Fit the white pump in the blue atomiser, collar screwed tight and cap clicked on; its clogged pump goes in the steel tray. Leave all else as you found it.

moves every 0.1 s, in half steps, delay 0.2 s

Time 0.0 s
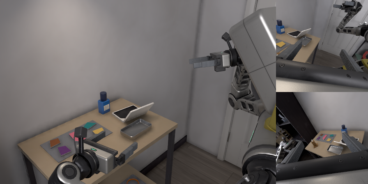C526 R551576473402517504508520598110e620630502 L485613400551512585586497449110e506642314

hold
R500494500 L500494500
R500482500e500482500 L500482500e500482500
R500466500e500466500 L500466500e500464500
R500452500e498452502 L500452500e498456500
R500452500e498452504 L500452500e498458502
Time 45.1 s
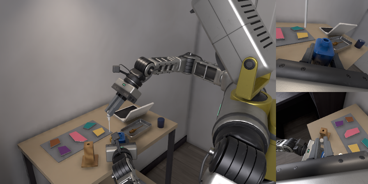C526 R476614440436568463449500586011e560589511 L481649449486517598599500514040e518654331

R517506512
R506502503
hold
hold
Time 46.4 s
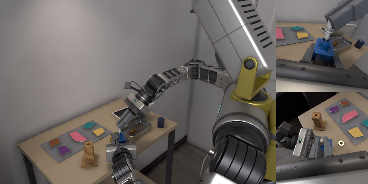C526 R481633442435568467455500589011e565598513 L481649449486517598599500514040e518653331

Re500502500
hold
hold
R500500500500500500519
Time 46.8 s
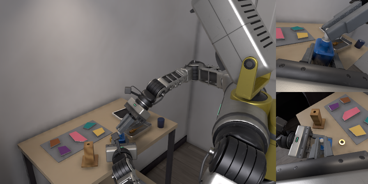C526 R481635442434568467455500589011e566599513 L481649449486517598599500514040e518654331

hold
hold
R500500500
R500496502
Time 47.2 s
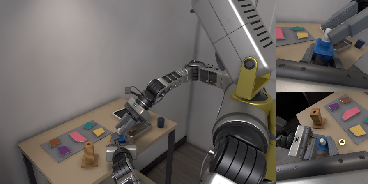C526 R481635442434568467455500589030e566599513 L481649449486517598599500514040e518654331

R508478505502494496500
R513458511505486490510
R504454523514470479500e490472499
R491462531521454472500
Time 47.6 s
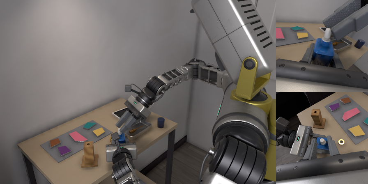C526 R482631443438571465451500587040e566595514 L481649449486517598599500514040e518654331

R477486532525444468500
R469508531529442471500
R469534529533442475500
R473550527536442480500
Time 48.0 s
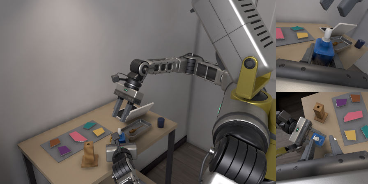C526 R478627450470588463422500562040e555589508 L481649449486517598599500514040e518653331

R481560524538444484500
R486562521539446488500
R490562519539450492500
R495558514535454496500
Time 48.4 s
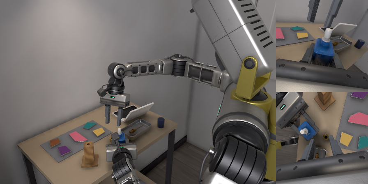C526 R473640456496598482403500524040e541588496 L481649449486517598599500514040e518653331

R497546510522470498500
R497534506512486501500
R500518502506494501500
hold
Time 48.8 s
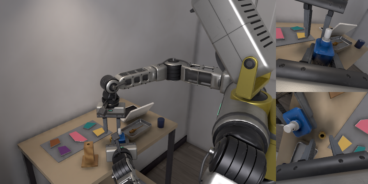C526 R472650458500600500400500499040e537590490 L481649449486517598599500514040e518653331

hold
hold
hold
R498518500
R498536500
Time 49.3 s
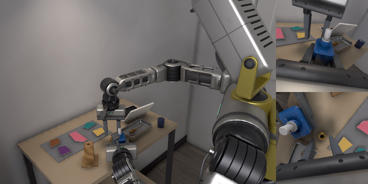C526 R472650458500600500400500499040e537590490 L481649449486517598599500514040e518653331

R500540500
R500530500
R500516500
hold
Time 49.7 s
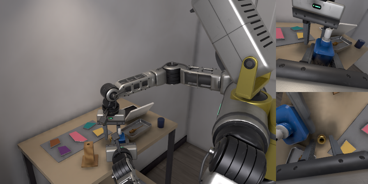C526 R472658458500600500400500499040e536594489 L481649449486517598599500514040e518653331

hold
R500500500500500500460
hold
hold
hold
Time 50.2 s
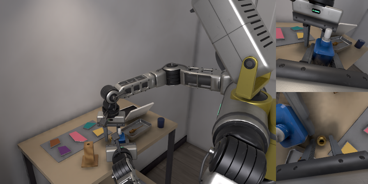C526 R472658458500600500400500499023e536594489 L481649449486517598599500514040e518653331

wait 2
R500472498500496500500
R500444498500486500500
R502436496500456500500
R505444494498428500500
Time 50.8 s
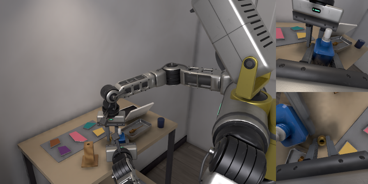C526 R472654458500600500400500497023e536591490 L481649449486517598599500514040e518653331

R505446492500414500500
R507448491500412500500
R507452487500412500500
R510454483500412500500
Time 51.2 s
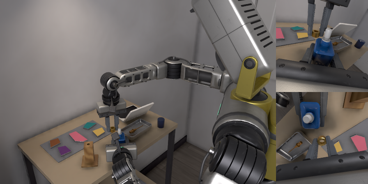C526 R473642456500600500416500446023e537586491 L481649449486517598599500514040e518653331

R515460475500410498500
R519464470500410500500
R522476464500414500500
R524488462500420500500
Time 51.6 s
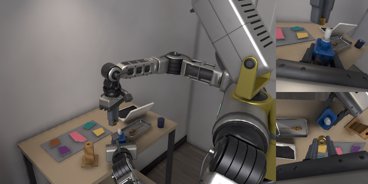C526 R476632452500600500469500405023e537582490 L481649449486517598599500514040e518653331

R522500464500438500500
R517508472500462500500
R510510485500482498500
R503504494
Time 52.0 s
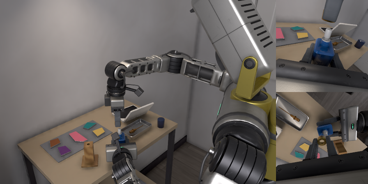C526 R481630443500600500523500403023e536582490 L481649449486517598599500514040e518653331

hold
R500500500
R500502502
R500514502
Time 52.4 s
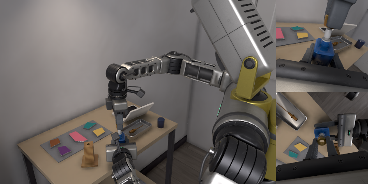C526 R481631443501600500526500403023e536582489 L481649449486517598599500514040e518653331

R498528500
R500530500
R500526500
R500524500
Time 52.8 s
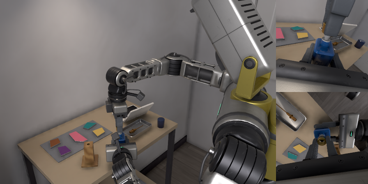C526 R481636443501600500525500403023e536584489 L481649449486517598599500514040e518653331

R500524500
R500514500
R500504502
hold
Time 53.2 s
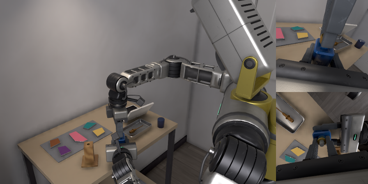C526 R481640443500600500525500403023e536586489 L481649449486517598599500514040e518653331

hold
R500504502500546500500
R500504502500590500500
R500504502500606500500
R500504502500610500500
R500504500500610500500
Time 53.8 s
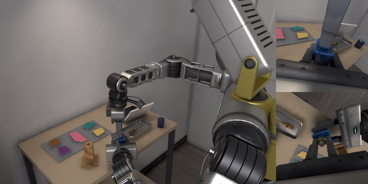C526 R481640443500600500473500404023e536586490 L481649449486517598599500514040e518653331

R500504500500608500500e500496500
R500504500500608500500
R500504500500610500500
R498504500500610500500
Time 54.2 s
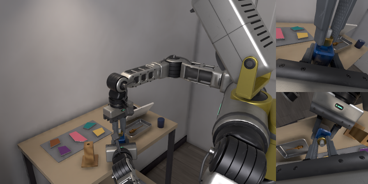C526 R481640443500600500417500444023e536586490 L481649449486517598599500514040e518653331

R498504500500610500500
R498504500500610500500
R498504500500608500500
R498504500500608500500
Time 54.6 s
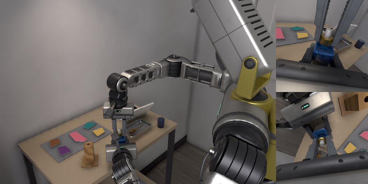C526 R482640443500600500403500523023e536585490 L481649449486517598599500514040e518653331

R498504500500610500500
R498504500500610500500
R498504500500610500500
R498504502500610500500e498492498
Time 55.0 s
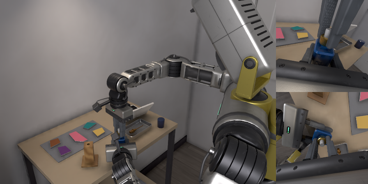C526 R482640443500600500450500586023e536585490 L481649449486517598599499514040e518653331

R498504502500608500500
R498504502500608500500
R496504502500610500500
R498504502500610500500
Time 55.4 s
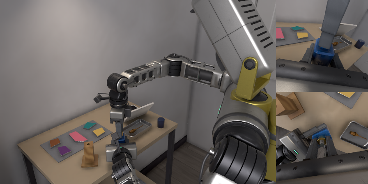C526 R482640443500600500528500596023e536584490 L481649449486517598599500514040e518654331

R498504502502610500500
R498504502500610500500
R498504502500610500500
R498504504500610500500
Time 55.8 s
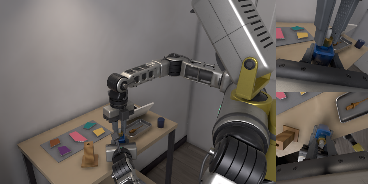C526 R482640442500600500593500536023e536584490 L481649449486517598599500514040e518654331

R498504502500602500511
R500502504500564500500
R500500502500516500500
R502498500500458500500
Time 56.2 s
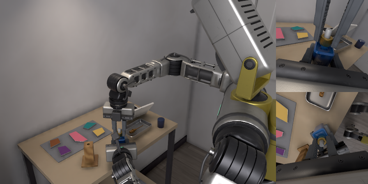C526 R481640443500600500596500472034e536583490 L481649449486517598599500514040e518654331

R500498498500414500500
R500500500500396500500
R500500500500392500500
R500500500500392500500
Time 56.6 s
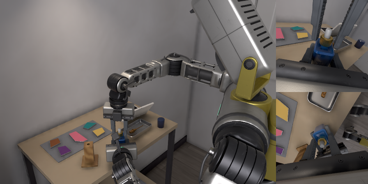C526 R482640443500600500599500511034e536584490 L481649449486517598599500514040e518654331

R500500500500392500500
R500500500500392500500
R500500500500392502500
R500500500500390502500
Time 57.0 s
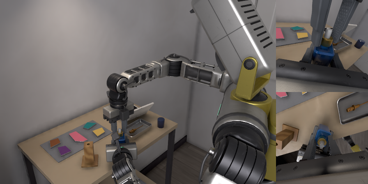C526 R482640443501600500560500580034e536585490 L481649449486517598599500514040e518654331

R500500500500390500500
R500500500500392500500
R500500500500392500500
R500500500500392500500
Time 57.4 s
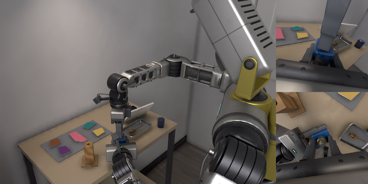C526 R482640443500600500482500598034e536585490 L481649449486517598599500514040e518654331

R500500500500392500500
R500500500500392500500
R500500500500392500500
R500500500500392500500
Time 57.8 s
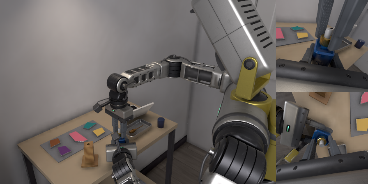C526 R482640443500600500416500554034e536586490 L481649449486517598599500514040e518654331

R500500500500392500500
R500500500500392500500
R500500500500392500500
R500500500500392500500
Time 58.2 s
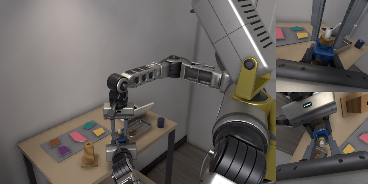C526 R482640443500600500403500476034e536586490 L481649449486517598599500514040e518654331

R500500500500392500500
R500500500500392500500e500496500
R500500500500392500500
R500498500500392500500
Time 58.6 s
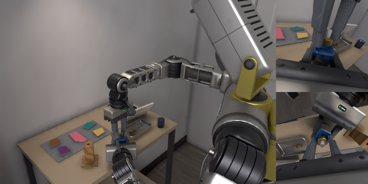C526 R482640443500600500451500413034e536586490 L481649449486517598599500514040e518653331

R500500500500398500500
R500500500500436500500
hold
hold
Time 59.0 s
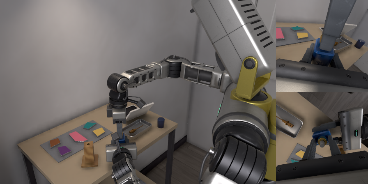C526 R482640443500600500525500403034e536586490 L481649449486517598599500514040e518653331

R500500500500500500466
hold
hold
hold
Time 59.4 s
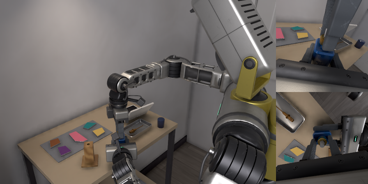C526 R482640443500600500529500404024e536586490 L481649449486517598599500514040e518653331

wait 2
R500500502500546500500
R500500502500592500500
R500500502500608500500
R498500500500608500500
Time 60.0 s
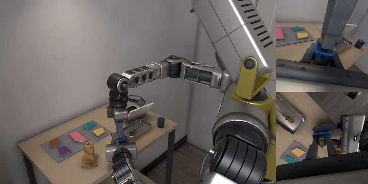C526 R482640443500600500505500400024e536586490 L481649449486517598599500514040e518653331

R498500502500608500500
R500500502500610500500
R500500502502610500500
R500500502502608500500e498494498 L500500498500500500500
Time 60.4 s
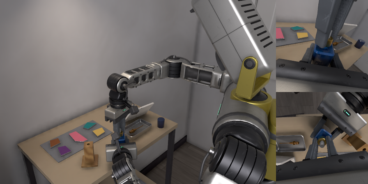C526 R482640443500600499424500435024e536586490 L481649449486517598599500514040e518653331

R500500502500608500500
R500500502500608500500
R500500502502608500500
R500500500502610500500
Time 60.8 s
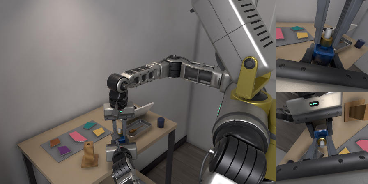C526 R482640443500600499400500501024e536586490 L481649449486517597599500514040e518653331

R500500502500610500500
R500500502500608500500
R500500502500608500500e500492500
R500500500502608500500
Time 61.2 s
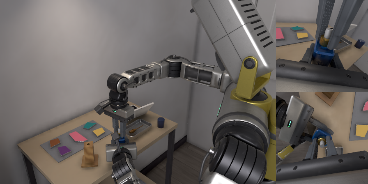C526 R482640443500600499433500574024e536586490 L481649449486517598599500514040e518653331

R500500500502608500500
R500500500500608500500
R500500502500608500500 L500500500
R500500502500608500500
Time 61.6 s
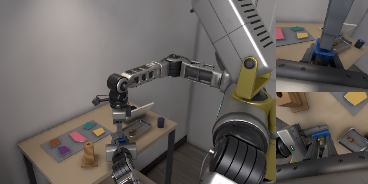C526 R481640443500600500508500600024e536585490 L481649449486517598599500514040e518653331

R500500500502608500500
R500500500502608500500
R500500500500608500500
R500500500500610500500
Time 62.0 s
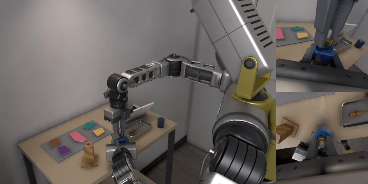C526 R481640443500600500578500562024e536585490 L481649449486517598599500514040e518653331

R500500500500610500500
R500500500500600500510
R500500500500562500500
R500500500500522500500
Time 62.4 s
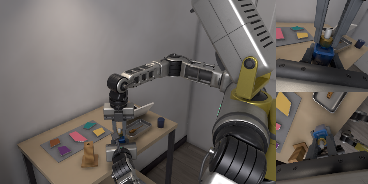C526 R482640443500600500599500486024e536584490 L481649449486517598599500514040e518653331

hold
R500500500500492500500
R500500500500458500500
R500500500500420500500
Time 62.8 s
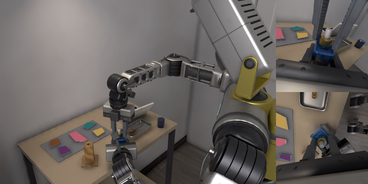C526 R482640443500600500595500470034e536584490 L481649449486517598599500514040e518653331

R500500500500402500500
R500500500500398500500
R500500500500398500500
R500500500500398500500
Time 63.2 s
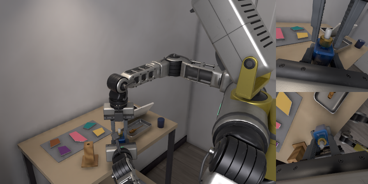C526 R482640443500600500596500527034e536585490 L481649449486517598599500514040e518653331

R500500498500400500500
R500500498500400500500
R500500500500398500500e498494498
R500500500500398500500
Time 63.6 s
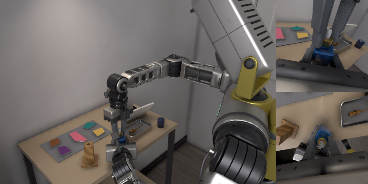C526 R481640443500600500551500586034e536585490 L481649449486517598599500514040e518653331

R500500500500398500500
R500500500500398500500
R500500500500400500500
R500500500500406500500
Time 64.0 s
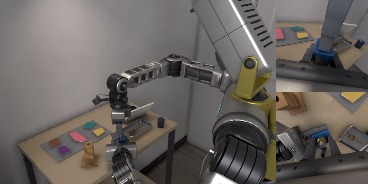C526 R481640443500600500476500597034e536585490 L481649449486517598599500514040e518653331

R502500500498442500500
R502500500498480500500
hold
R500500500500500500466
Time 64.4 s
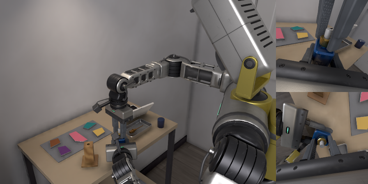C526 R482640443500600500430500571034e536585490 L481649449486517598599500514040e518653331

hold
hold
hold
R500500500500508500500
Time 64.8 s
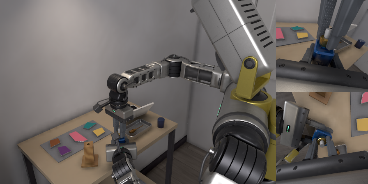C526 R482640443500600500429500570024e536585490 L481649449486517598599500514040e518653331

R500500500500542500500
R500500500500580500500
R500500500502598500500
R500500500502602500500
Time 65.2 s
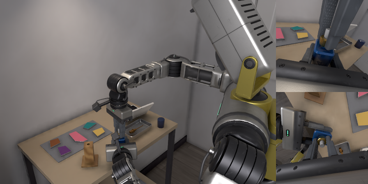C526 R482640443500600500454501589024e536585490 L481649449486517598599500514040e518653331

R498500500500602500500
R498500502500600500500
R500500502502600500500
R500502500502602500500
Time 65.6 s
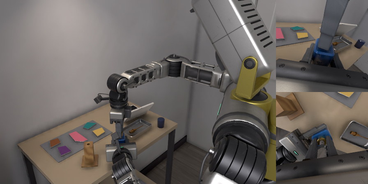C526 R482641443500600499529500596024e536585490 L481649449486517598599500514040e518653331

R500500500502602500500
R500500500500602500500
R500500502500602500500e500494500
R500500502500602500500
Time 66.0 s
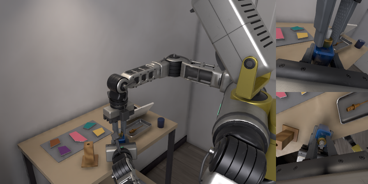C526 R482641443500600500587500549024e536585490 L481649449486517598599500514040e518653331

R500500500500600500500
R500500500502594500500
R500500500500560500500
R498500500500522500500
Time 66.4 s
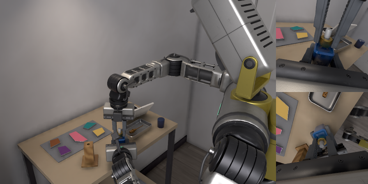C526 R482641443500600500597500478024e536584490 L481649449487517598599500513040e518653331

R498500500500506500500
hold
R500500500500502500518
hold
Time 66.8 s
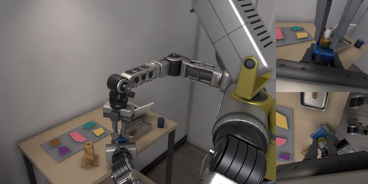C526 R482641443500600500595500469024e536584490 L481649449487517598599500513040e517653331

hold
hold
R500496500
R500474500
